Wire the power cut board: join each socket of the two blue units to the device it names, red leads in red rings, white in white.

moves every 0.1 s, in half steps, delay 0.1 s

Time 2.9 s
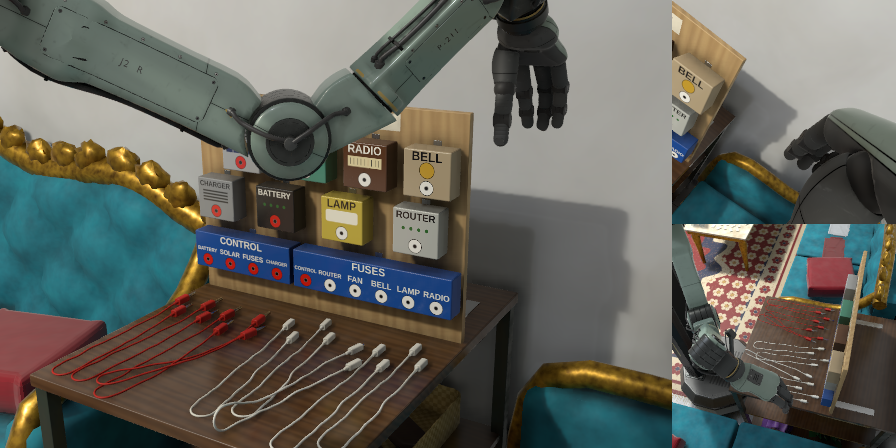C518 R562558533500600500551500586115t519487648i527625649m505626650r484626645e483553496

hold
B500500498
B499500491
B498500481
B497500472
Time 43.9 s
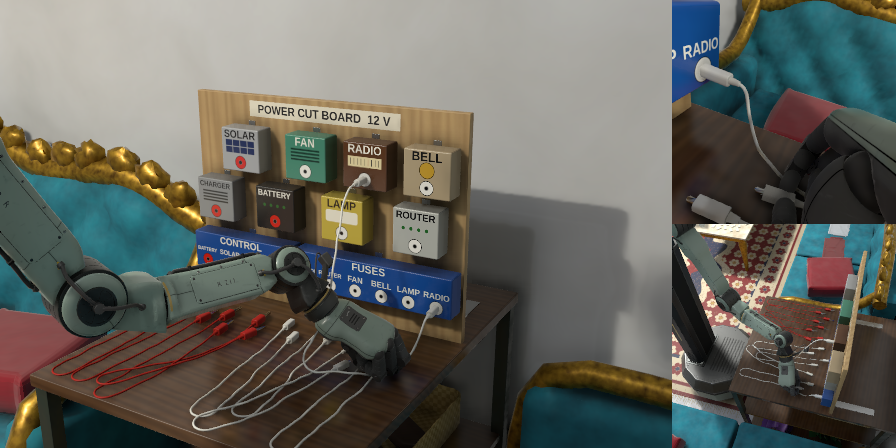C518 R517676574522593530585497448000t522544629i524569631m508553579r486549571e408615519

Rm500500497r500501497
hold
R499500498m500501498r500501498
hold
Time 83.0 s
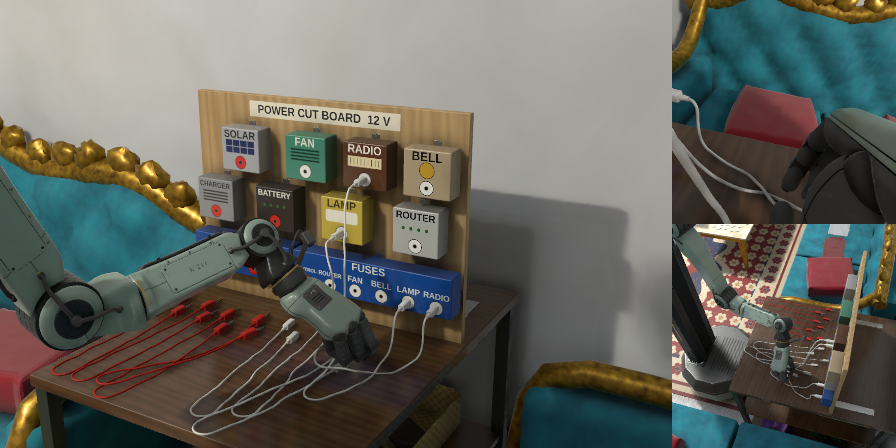C518 R506667570528593524572497430004t523540629i524573631m508552589r487548580e401618519

R474520519
R461520511
R464516508
R478510506
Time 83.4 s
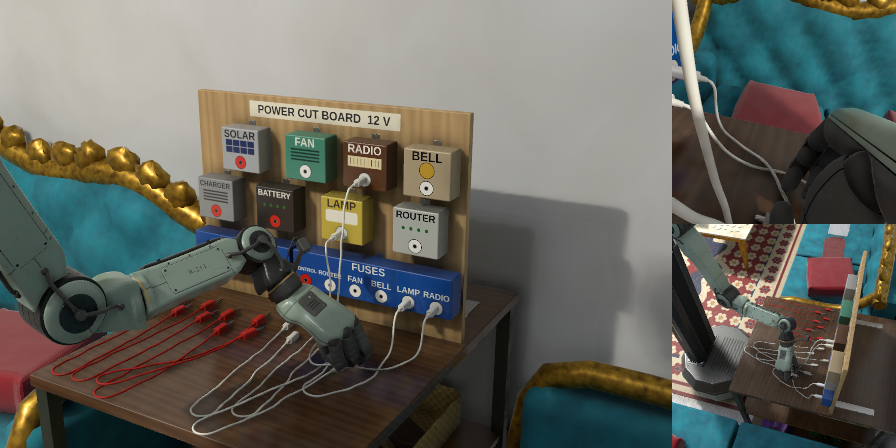C518 R500671574528593524571496430004t523540629i524573631m508552589r487548580e397619519

hold
hold
hold
hold
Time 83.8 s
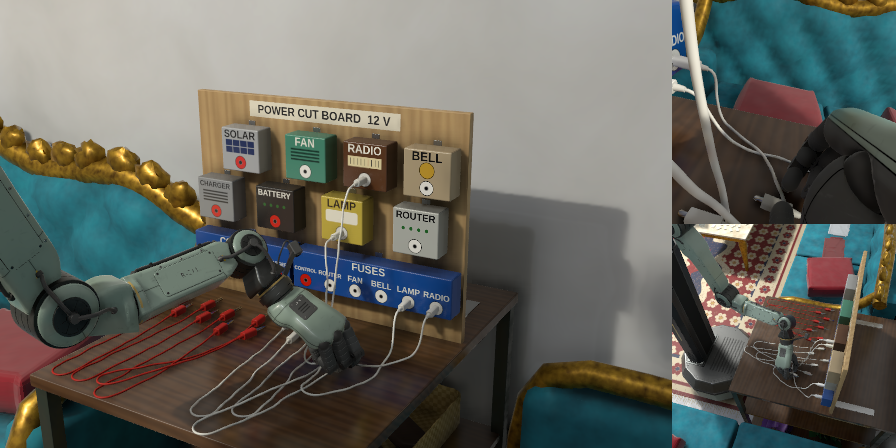C518 R499672574528593524571497430004t523540629i524573631m508552589r487548580e397619518

R485476483500490500500t500499499i500501500
R470454463500482500500
R454448464502478499500
R442454481502476499500
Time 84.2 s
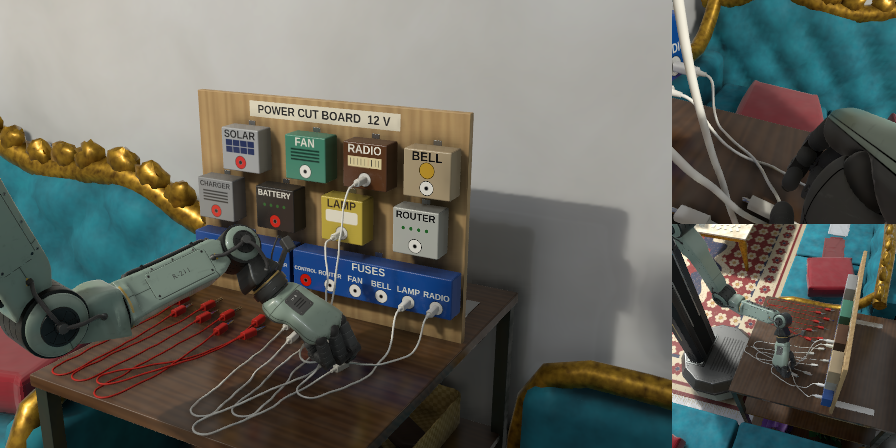C518 R494665570526593527577497437005t523539628i524574631m508552590r487548580e389624510

R428474511500480500500
R421494543500484500500
R423506562500486500500
R433512569498486501500
